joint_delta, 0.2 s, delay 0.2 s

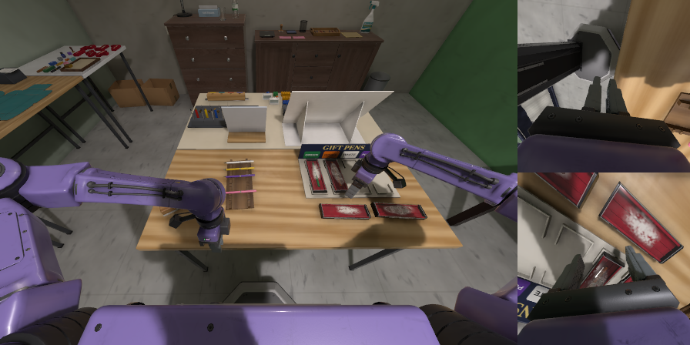R joints 116 68 51 103 -58 -88 12, 488 -366 63, 0 0 -100, -70 71 0, 75. L joints 106 47 64 135 -51 -88 16, 279 126 62, -26 1 -97, 96 -3 -26, 14. Torso joints 663. Base. Head 0 52. Camera 125 0 612, 62 0 -78, 0 -100 0

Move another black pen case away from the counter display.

R529644494604459433185500 B500500500
